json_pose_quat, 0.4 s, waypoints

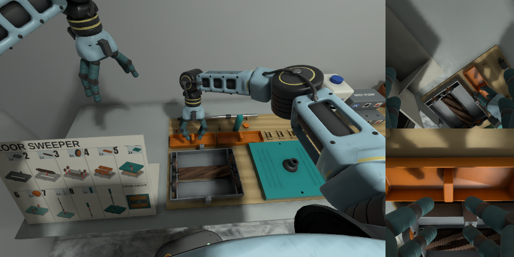R 498 -124 85, -34 7 -94, -20 -98 0, 32, tips 19 -24 131, 19 24 131, -19 23 131, -19 -23 131. L 558 99 340, 0 0 -100, 64 -77 0, 112, tips 19 66 131, 19 -66 131, -19 -66 131, -19 66 131. Base. Camera 128 -20 622, 59 -16 -79, -26 -97 0
{"right": {"position": [0.498, -0.124, 0.085], "rotation": [0.020, -0.979, 0.096, 0.177], "gripper": 0.032, "thumb": [0.019, -0.024, 0.131], "index": [0.019, 0.024, 0.131], "middle": [-0.019, 0.023, 0.131], "ring": [-0.019, -0.023, 0.131]}, "left": {"position": [0.558, 0.099, 0.340], "rotation": [0.000, -0.939, -0.343, 0.001], "gripper": 0.112, "thumb": [0.019, 0.066, 0.131], "index": [0.019, -0.066, 0.131], "middle": [-0.019, -0.066, 0.131], "ring": [-0.019, 0.066, 0.131]}, "base": [0.000, 0.000, 0.000]}

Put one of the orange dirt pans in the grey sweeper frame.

{"right": {"position": [0.497, -0.124, 0.069], "gripper": 0.022, "thumb": [0.019, -0.019, 0.131], "index": [0.019, 0.018, 0.130], "middle": [-0.019, 0.017, 0.131], "ring": [-0.019, -0.018, 0.131]}}
